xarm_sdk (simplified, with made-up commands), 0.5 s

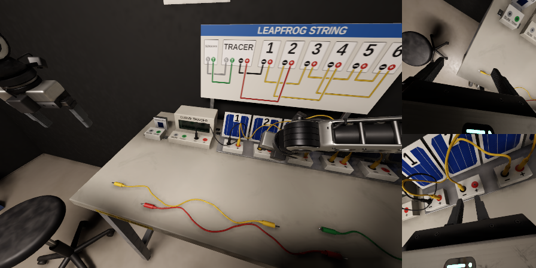R 497 -251 89, 63 -16 -76, -35 -93 -9, 27. L 470 390 219, 26 0 -97, 0 -100 0, 110. Base. Head 0 37. Camera 127 0 435, 80 0 -60, 0 -100 0
right.set_servo_cartesian([497.2, -250.5, 89.3, -173.1, -39.7, -25.1])
right.set_gripper_position(205)
left.set_servo_cartesian([470.1, 390.1, 219.2, 180.0, -14.9, -0.2])
left.set_gripper_position(850)
base.move(0.0, 0.0, 0.0)
head.move(0.0, 36.9)

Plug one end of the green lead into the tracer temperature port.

right.set_servo_cartesian([423.9, -291.4, 107.6, -162.1, -14.8, -49.1])
left.set_servo_cartesian([470.1, 390.1, 219.1, 180.0, -14.9, -0.2])
